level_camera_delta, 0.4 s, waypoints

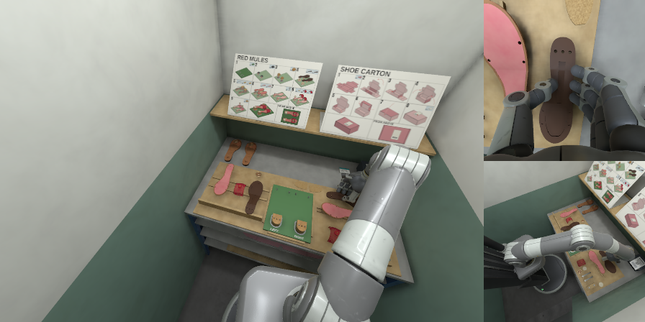R 571 865 550, -16 99 5, 30 0 95, 21, tips 0 -25 176, 30 20 178, 0 20 178, -30 22 179. Base. Camera 1710, 0 73 68, 100 0 0

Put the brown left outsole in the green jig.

R499493500500500500485t500518493i500491497m500491497r500491497 B500500500
